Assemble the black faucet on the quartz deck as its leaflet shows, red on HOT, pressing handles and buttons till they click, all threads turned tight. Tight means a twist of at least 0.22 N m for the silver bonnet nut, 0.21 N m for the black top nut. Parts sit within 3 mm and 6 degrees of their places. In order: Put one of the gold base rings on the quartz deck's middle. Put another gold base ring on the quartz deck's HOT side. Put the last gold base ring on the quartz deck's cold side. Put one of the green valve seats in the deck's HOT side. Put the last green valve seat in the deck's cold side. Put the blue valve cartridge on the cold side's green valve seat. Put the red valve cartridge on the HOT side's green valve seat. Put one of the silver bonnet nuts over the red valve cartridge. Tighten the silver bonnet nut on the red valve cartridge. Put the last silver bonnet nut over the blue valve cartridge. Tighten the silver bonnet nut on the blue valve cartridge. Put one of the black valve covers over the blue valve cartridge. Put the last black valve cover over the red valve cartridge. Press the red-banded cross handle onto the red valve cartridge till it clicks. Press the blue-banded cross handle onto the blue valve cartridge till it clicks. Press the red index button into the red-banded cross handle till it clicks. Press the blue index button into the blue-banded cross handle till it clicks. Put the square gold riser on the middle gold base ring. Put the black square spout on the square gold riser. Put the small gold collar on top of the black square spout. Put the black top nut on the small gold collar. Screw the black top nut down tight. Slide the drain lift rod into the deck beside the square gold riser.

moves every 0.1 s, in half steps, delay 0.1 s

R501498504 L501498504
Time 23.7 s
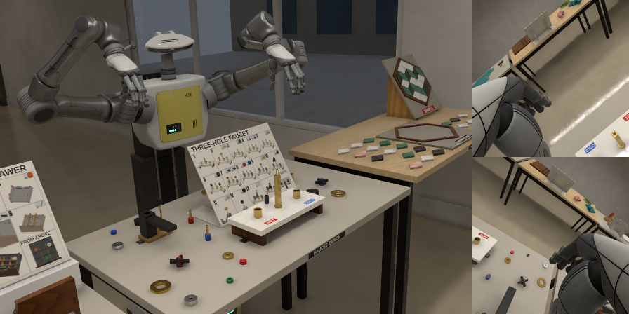C518 R417565613500600500562500421104t509490633i525612635m507613635r489613631e333567635 L534568646500600500438500578104t509510633i525388635m507387635r489387631e555551742

R501494504 L501494504
R501482504e504488497 L501484504e499488496
R499468504e502472498 L501470504e499472496
R499456504e504460497 L499456504e499460496
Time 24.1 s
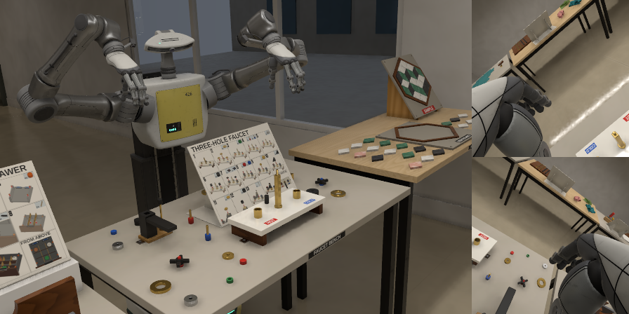C518 R417563612500600500562500421104t509490633i525612635m507613635r489613631e333566635 L534566646500600500438500578104t509510633i525388635m507387635r489387631e554550742

R499446504e507456495 L499446506e497456496
R501446504e511456494 L501444504e495456495
R503456504e507462495 L501456504e497462496
R503462504e504464497 L501462504e499464496
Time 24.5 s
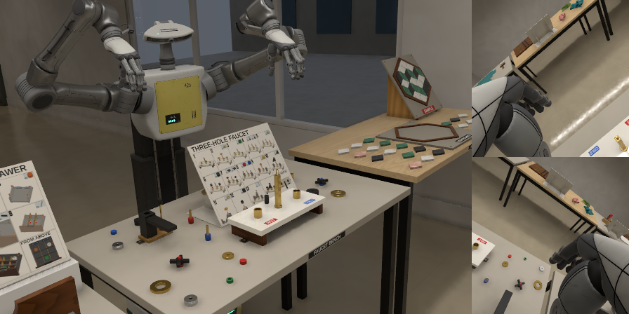C518 R417552613500600500562500421104t509490633i525612635m507613635r489613631e334556635 L534555646500600500438500578104t509510633i525388635m507387635r489387631e554540742

R501460504e504464497 L501462504e499464496
R499460504e504464497 L501460504e499464496
R499458504e504464497 L501458504e499462496
R501458504e504462497 L501460504e499462496
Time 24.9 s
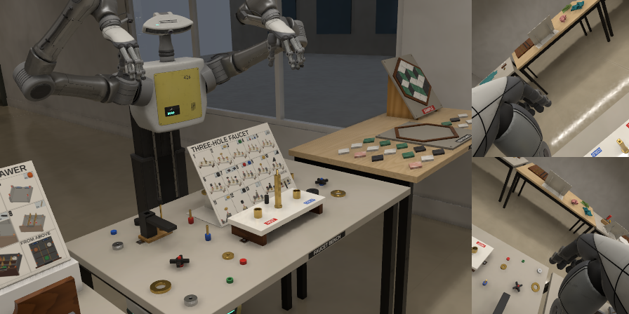C518 R417544613500600500562500421104t509490633i525612635m507613635r489613631e334548635 L534546646500600500438500578104t509510633i525388635m507387635r489387631e554532742

R501460504e504462497 L501460504e499464496
R501462504e502464498 L501462504e499464496
R501470504e498466500 L499472504e502468498
L499486504e502484498
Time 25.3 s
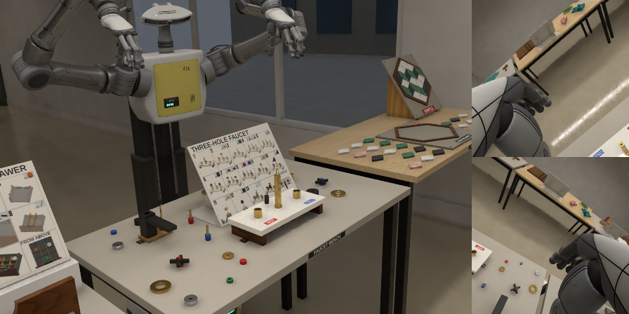C518 R417536613500600500562500421104t509490633i525612635m507613635r489613631e334539635 L534538646500600500438500578104t509510633i525388635m507387635r489387631e554523742

hold
hold
hold
R501496504
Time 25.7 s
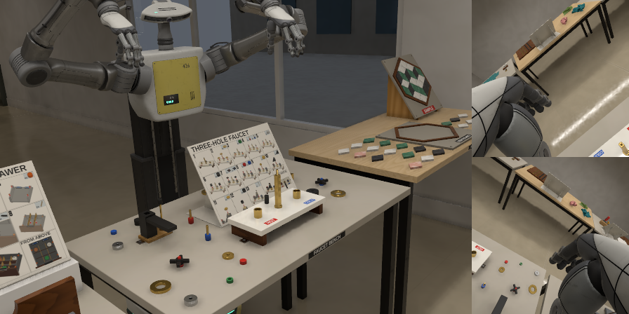C518 R417535613500600500562500421104t509490633i525612635m507613635r489613631e333536635 L534538646500600500438500578104t509510633i525388635m507387635r489387631e554521742

hold
R501498506
R506500511504500497500
R513504518509502492500e502504498
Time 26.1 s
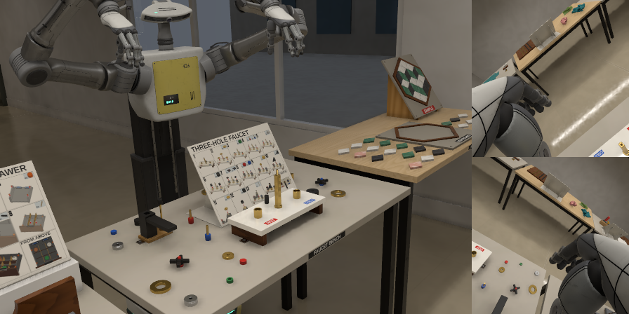C518 R417535613500600501562500421104t509490633i525612635m507613635r489613631e333536635 L534538646500600500438500578104t509510633i525388635m507387635r489387631e554521742

R518510525516504489500e498502500
R524514535524504486500e498502500
R531516544530506483500e498504500
R537514551539510479500e498504500
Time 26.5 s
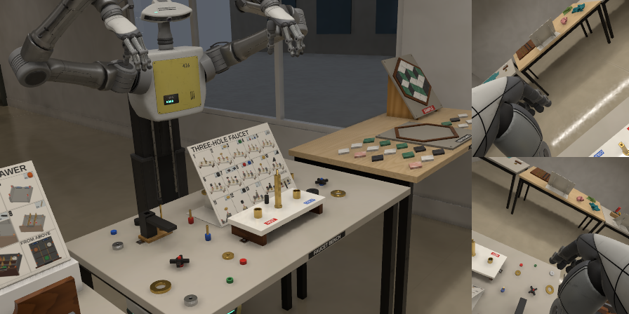C518 R422538619509598515560506420104t509490633i525612635m507613635r489613631e332537636 L534538646500600500438500578104t509510633i525388635m507387635r489387631e555520742

R540512558549514478500e496506501
R541508566557518477500e492506503
R542502570567522477500e489506506
R542492568579528477500e491506506
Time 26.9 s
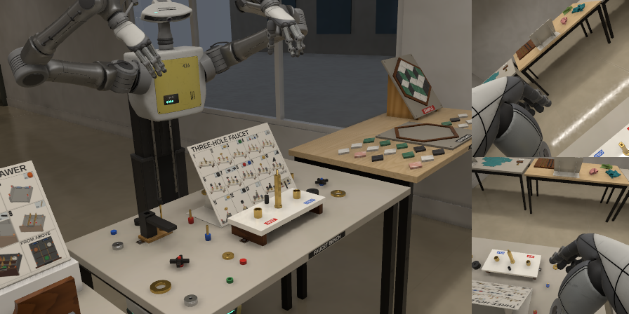C518 R432540633528583548553528420104t509490633i525612635m506613635r489613631e330537637 L534538646500600500438500578104t509510633i525388635m507387635r489387631e555521742

R543484564592536481500e489508506
R543474552603544485500e487506508
R544462531612550492500e487504508
R542452509621554496500e489504508
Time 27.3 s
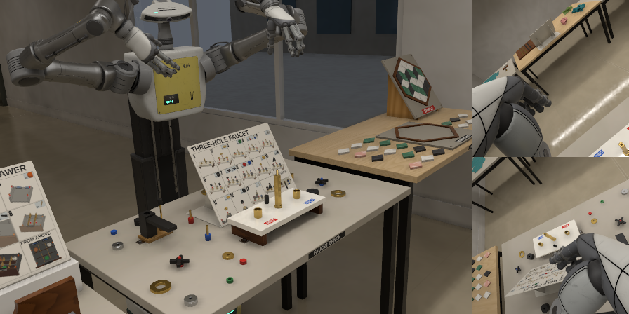C518 R442534646556531577538573443104t509490633i525612635m506613635r489613631e327537639 L534538646500600500438500578104t509510633i525388635m507387635r489387631e554521742

R542444485628558499500e487504508
R540430459633560498500e487500510 L501498504
R536418437637560496500e487498510
R527418417641562495500e490494512
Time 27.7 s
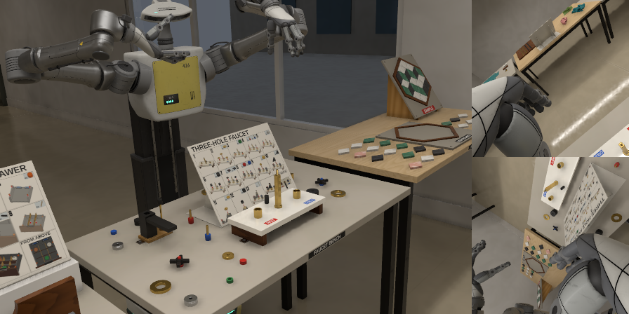C518 R453518639584467543529594516104t509490633i525612635m506613635r489613631e324537641 L534538646500600500438500578104t509510633i525388635m507387635r489387631e554520742

R516432400643560497500e492490511
R504456388647556496500e490490512
R494478388649554496500e492488511
R484494403645552495500e494486511
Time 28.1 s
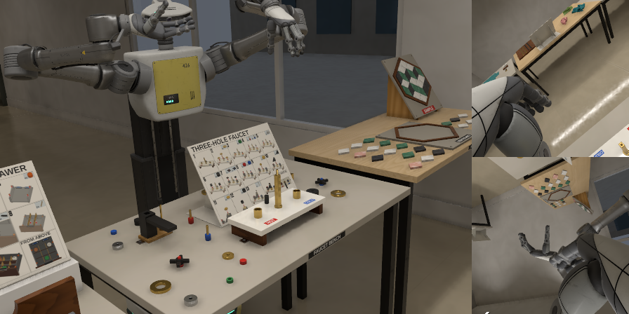C518 R455505612584464460553537577104t509490633i525612635m506613635r489613631e322534645 L534538646500600500438500578104t509510633i525388635m507387635r489387631e555520742

R476498429634550490500
R473504458622548490500
R469516483612546494500
R467528497605544497500
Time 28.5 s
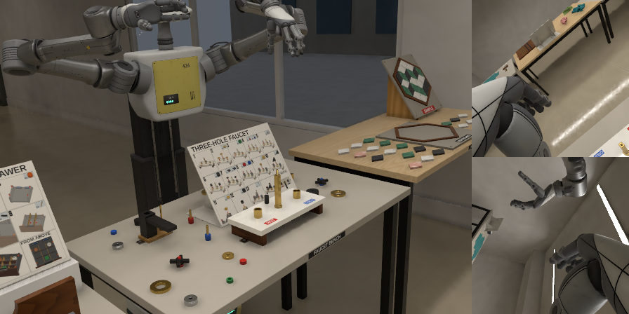C518 R449509596561523424578463551104t509490633i525612635m506613635r489613631e320530648 L534538646500600500438500578104t509510633i525388635m507387635r489387631e554521742

R464538504595544499500
R460542504584544503500e507500493
R458540505572542505500e510504488
R457536509564540508500e514506484
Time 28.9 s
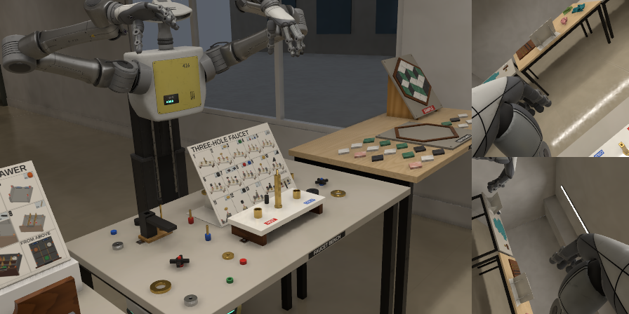C518 R440520597539571441584447491104t509490633i525612635m506613635r489613631e319528650 L534538646500600500438500578104t509510633i525388635m507387635r489387631e554521742

R456532515557538511500e517506481
R457530523551536512500e517506481
R458526529547534513500
R460522531541530514500
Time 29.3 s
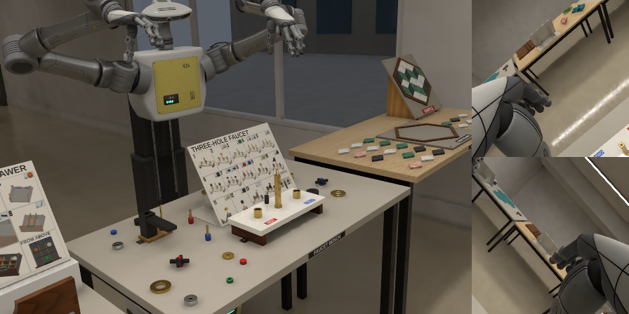C518 R430529600521592467578465449104t509490633i525612635m506613635r489613631e321528648 L534538646500600500438500578104t509510633i525388635m507387635r489387631e554521742

R463520532535526515500
R465516532529524514500
R468510529524520512500e517508481
R474506527520516513500
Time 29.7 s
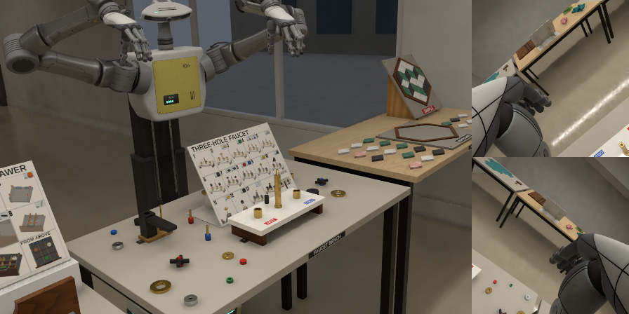C518 R422534607508599489569486429104t509490633i525612635m506613635r489613631e322527647 L534538646500600500438500578104t509510633i525388635m507387635r489387631e554521742

R479506522516512512500
R483502519511510508500
R488500514507506505500
hold
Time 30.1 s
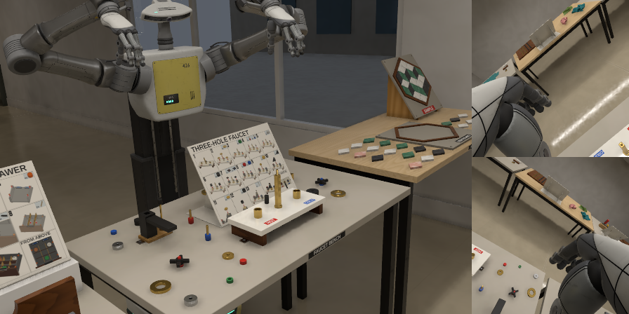C518 R417535612501600499562499422104t509490633i525612635m506613635r489613631e323528646 L534538646500600500438500578104t509510633i525388635m507387635r489387631e554520742

hold
R501498504500500502500
hold
R501498504
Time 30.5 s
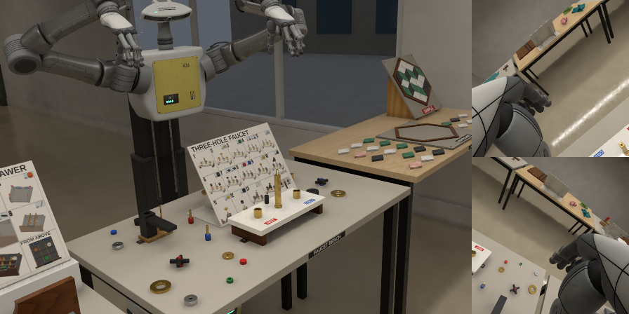C518 R417535612500600500562500422104t509490633i525612635m506613635r489613631e324528645 L534538646500600500438500578104t509510633i525388635m507387635r489387631e555520742

hold
hold
R499496508
R499496508
hold
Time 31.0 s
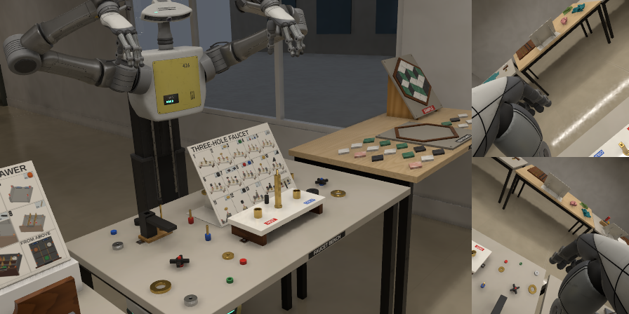C518 R417535612500600500562500422104t509490633i525612635m506613635r489613631e324528645 L534538646500600500438500578104t509510633i525388635m507387635r489387631e555520742

R501496506
hold
R501498504
hold
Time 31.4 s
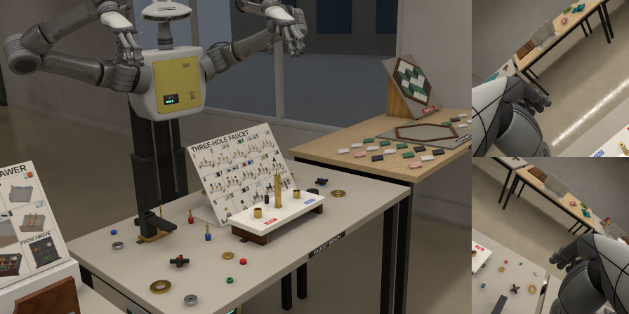C518 R417535613500600500562500422104t509490633i525612635m506613635r489613631e324528645 L534538646500600500438500578104t509510633i525388635m507387635r489387631e555520742

Li498500500m499513501r500507501
Li495500500m498546486r499535497
Li493500500m499558464r499565471
Li494500500m501547451r500558448
Li496500500m502521463r500531446
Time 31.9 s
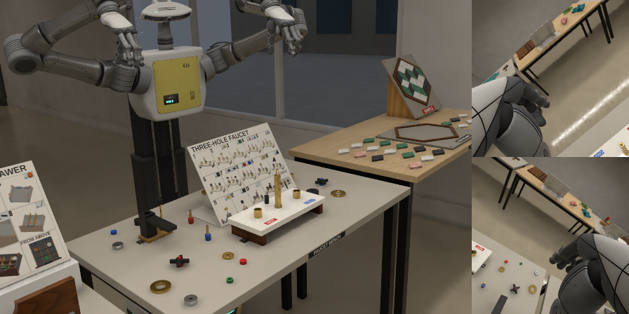C518 R417535613500600500562500422104t509490633i525612635m506613635r489613631e324528645 L534538646500600500438500578084t509510633i520388635m505432621r489425626e555520742

Lm501506483r501507472
Lm501502492
Lm500500495r501500496
Rm500499500 Lm500500496
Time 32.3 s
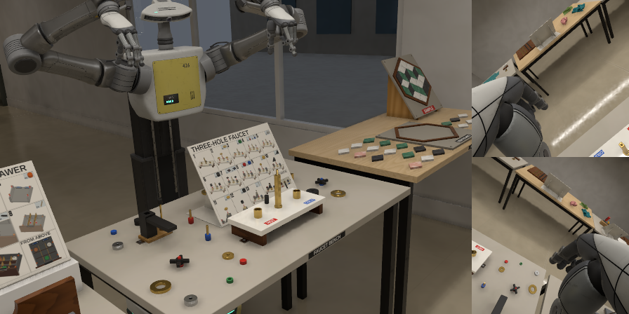C518 R417535613500600500562500422104t509490633i525612635m506613635r489613631e324528645 L534538646500600500438500578073t509510633i516389635m507453584r489457576e555520742

Ri498500500m499487501r500493501
Ri495500500m499454486r499465497
Ri493500500m499442464r500435471
Ri494500499m501453451r500442448
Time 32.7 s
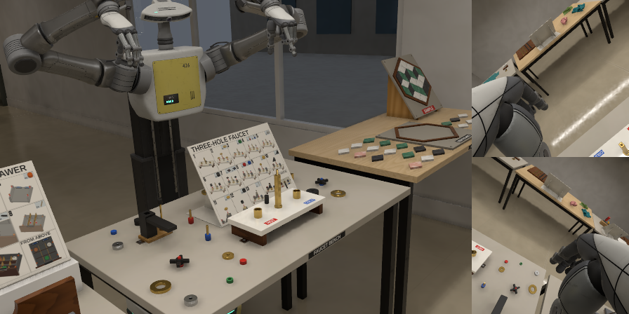C518 R417535613500600500562500422097t509490633i523612635m506594634r488601632e324528645 L534538646500600500438500578073t509510633i516390635m507453580r489457572e555520742

Rm501479463r503469446
Rm501494484r501494468
Rm500498492
Rm500500495r500500497
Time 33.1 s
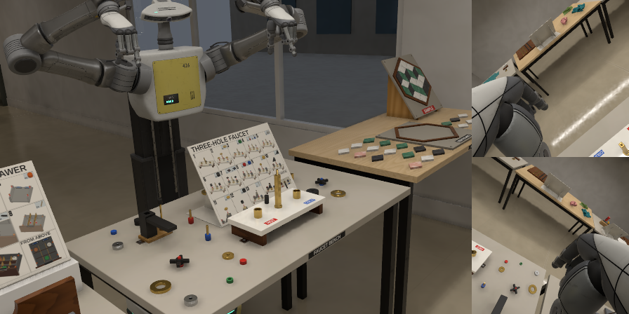C518 R417535613500600500562500422072t509490633i517608636m506547586r489544575e324528645 L534538646500600500438500578073t509510633i516390635m507453580r489457572e555520742

R502508498500502498500t501505501i499500500 L492502503500504500500t501495501i500503501
R504528487502506498500t501508501i499496500 L478510500498512500500t501492501i500506501
R508552474503510495500t502511501i500493500 L460520492498520502500t502489500i500509500
R512574460503514493500t502511500i500491500 L443530487498528502500t502489500i500510500
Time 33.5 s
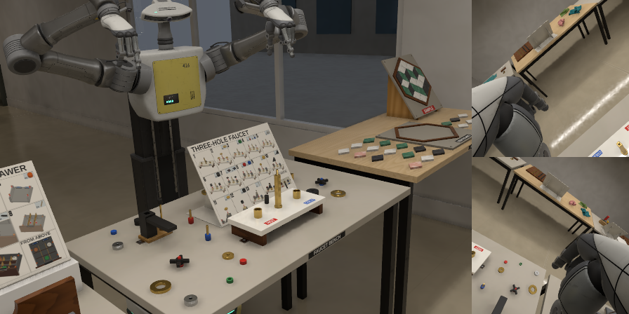C518 R417538611501600501561500420066t509494634i516606636m506547581r489544572e323528646 L532539646500600500441500581066t509506634i516393636m507453580r489457572e555521742

R512588451503516493500t502509500i500491499 L433536485498534502500t502490499i500509499
R514594449505516493500t502509496i500490495 L428538483498536502500t502491496i500510496
R514596451505518491500t502509493i500490493 L428538483499538504500t502493496i500510493
R514596451503518491500t501511498i501492500m500500499r500500499 L427538486499538504500t502495495i500504496
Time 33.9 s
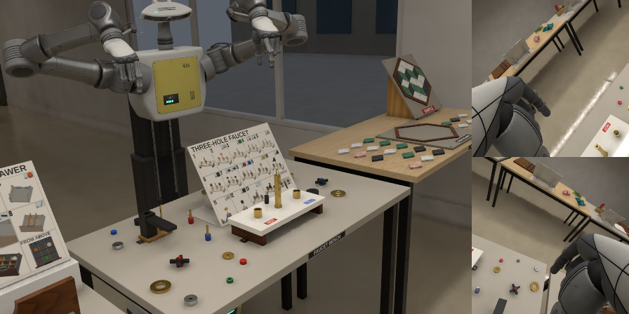C518 R420556601505600505551501414047t512507634i516593635m506547581r489544572e322532645 L518546642499600499462500592046t512492633i516406635m507453580r489457572e554527737

R514594451501518492500t500500499i500501499 L427536486499536504500t501496498i500501500
R514594449501518492500t500501498i500500499 L427538486499536504500t501487498i501511499m500500498r500500498
R514596449500518490500t501512497i501487496m500500498r500500498 L429536485499538504500t500499499i500501499m500501500r500500499
R514598449500518490500t500498499i500501499m500500501r500500501 L427532488499538506500t500493499i500508498m500500499r500500498
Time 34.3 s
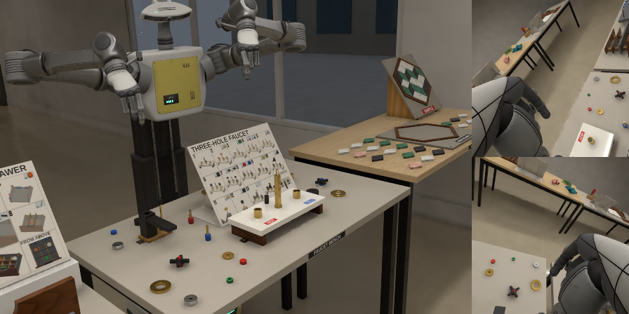C518 R424577589512599506540501408038t513514630i517588631m506547580r489544571e324540641 L501555638496600500489500599034t513484629i517413631m507453580r489457571e552534731

R514596449501518492500t500499500i500501500m500500501r500500501 L426520492499536508500t500488497i501512497m500500497r500500497e481520469
R516594451501518492500t500508498i501493498m500500499r500500499 L425506498501536508500t499504500i499496499m500500501r500500501
R516596451500518490500t500497499i500503499m500499500r500499500e526570475 L424490504502536510500m500500502
R514596451500518490500t500503499i500498499r500500499e531570477 L420474509502536512500t498511500
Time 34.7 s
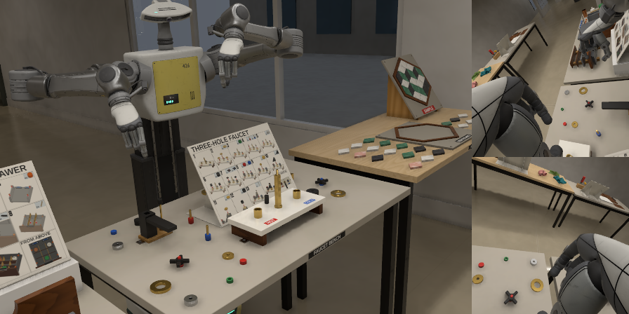C518 R427598577519598507527501404032t514518628i517584630m506547580r489544571e328553636 L485560635492600502517500598020t515475627i517424628m507453578r490457569e548538724

R514594451499518492500t499492500i499508500m500500501r500500501 L421464515504534513500
R514596449498518490500 L420456519504534513500
R514596449498518490500 L420452519504534513500
R514596451498520490500 L420450519506534513500
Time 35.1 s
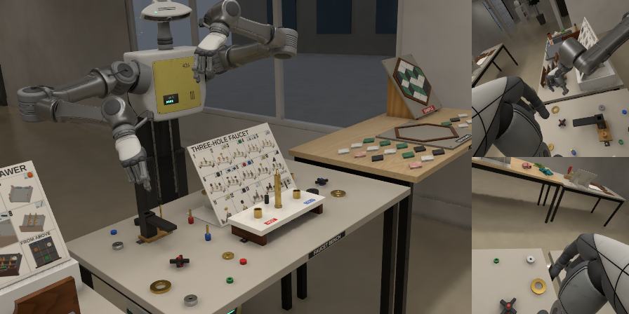C518 R430620565527596505515501401035t513515627i517586629m506547580r489543571e334568632 L467553638485599507543500590036t513485627i516412629m507453580r489457571e542537718

R514596451498520490500 L420450521508534513500
R514594451498518490500e552578494 L420452521508534513500
R514596449497518492500e556576497 L419460525510534511500
R516594449497518492500e563576500 L423482535510530511500
